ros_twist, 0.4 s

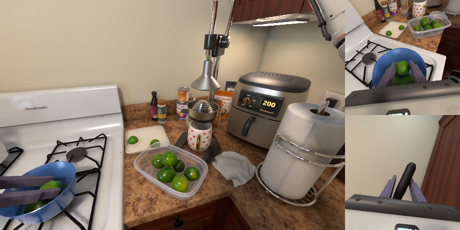R 778 -198 1609, 91 27 31, 22 -96 18, 44. L 414 342 1011, 58 -46 -67, -63 -78 0, 49. Base. Head 0 29. Camera 161 -1 1376, 88 0 -48, 0 -100 0

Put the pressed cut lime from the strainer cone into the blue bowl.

right_twist: {linear: {x: 0.000, y: 0.000, z: 0.000}, angular: {x: 0.00, y: 0.00, z: 0.00}}
right_gripper: {position: 0.044}
left_twist: {linear: {x: -0.005, y: 0.002, z: 0.020}, angular: {x: 0.00, y: 0.00, z: 0.00}}
left_gripper: {position: 0.055}
cmd_vel: {linear: {x: 0.000, y: 0.000}, angular: {z: 0.000}}
head: {pan: 0.00, tilt: 0.00}
